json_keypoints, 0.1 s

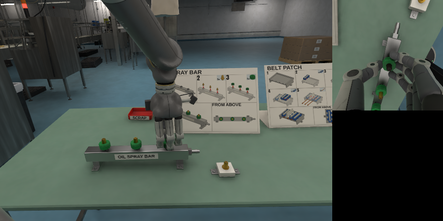R 591 95 100, -1 0 -100, -76 -64 1, 30, tips 0 -24 175, 30 14 174, 0 29 178, -30 14 174. Base. Camera 136 -179 458, 78 47 -42, 50 -86 -4
{"arm": {"points": [591.4, 95.6, 220.1, 609.8, 111.4, 100.0, 571.5, 79.1, 100.3], "thumb": [0.0, -24.0, 174.6], "index": [30.3, 13.6, 174.4], "middle": [0.0, 29.4, 177.9], "ring": [-30.3, 13.6, 174.4]}, "base": [0.0, 0.0, 0.000]}

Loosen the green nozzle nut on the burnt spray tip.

{"arm": {"points": [587.5, 93.7, 221.0, 594.8, 109.7, 101.0, 581.0, 77.0, 101.0], "thumb": [0.0, -11.0, 170.6], "index": [30.3, 15.6, 175.3], "middle": [0.0, 15.4, 174.9], "ring": [-30.3, 15.6, 175.3]}}
